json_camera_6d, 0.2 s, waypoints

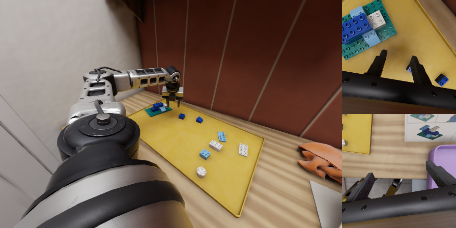R 297 162 66, 13 60 79, 93 21 -32, 110. L 14 -56 699, 4 59 80, 99 6 -9, 50. Base. Head 62 34. Camera 418, 0 -83 -56
{"right": {"position": [0.297, 0.162, 0.066], "rotation": [0.353, -0.772, 0.529, 0.926, 0.207, -0.315], "gripper": 0.110}, "left": {"position": [0.014, -0.056, 0.699], "rotation": [0.104, -0.803, 0.587, 0.994, 0.061, -0.093], "gripper": 0.050}, "base": [0.000, 0.000, 0.000], "head": [1.085, 0.589]}

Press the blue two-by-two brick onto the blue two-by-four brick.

{"right": {"position": [0.297, 0.162, 0.066], "rotation": [0.353, -0.772, 0.529, 0.926, 0.207, -0.315], "gripper": 0.110}, "left": {"position": [0.051, -0.040, 0.684], "rotation": [0.327, -0.773, 0.543, 0.937, 0.193, -0.290], "gripper": 0.050}, "base": [0.000, 0.000, 0.000], "head": [1.084, 0.589]}
